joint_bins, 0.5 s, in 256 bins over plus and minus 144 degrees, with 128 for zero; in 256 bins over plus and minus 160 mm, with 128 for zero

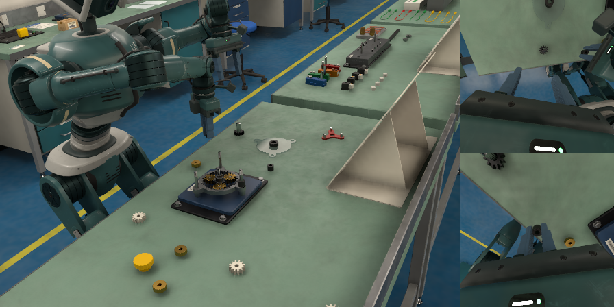R joints 103 -14 -103 94 -78 73 44, 290 150 59, 1 0 -100, 87 -50 1, 17. L joints 148 97 -116 142 -73 104 29, 271 324 190, 19 -7 -98, -35 -94 0, 61. Torso joints 360. Base. Camera 1059 -915 669, -48 74 -46, 85 52 -6

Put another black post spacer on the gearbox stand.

131 132 132 129 131 132 126 26 128 128 128 128 128 128 128 142 128 128 128 128
